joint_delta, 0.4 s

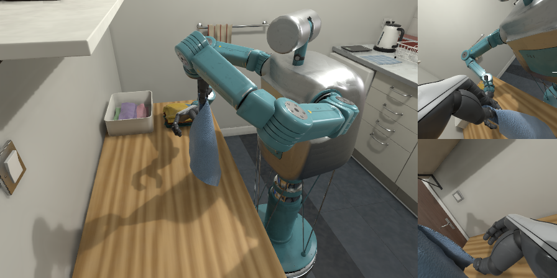R joints 112 45 -131 126 148 36 23, 485 -30 236, 8 95 -30, 100 -9 0, 41, tips 15 19 124, 21 75 125, 4 75 125. L joints 115 31 -75 84 133 -85 -44, 441 68 413, -3 -8 -100, 30 95 -8, 0, tips 12 -41 124, 21 -48 125, 4 -48 126. Torso joints 278. Base. Camera 613 806 772, -21 -80 -56, -97 25 0

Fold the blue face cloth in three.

R487425505505570598469501t500500500i500500500m500499500 L500500500500500500499500t509461477i496527484m502515491 B500500500
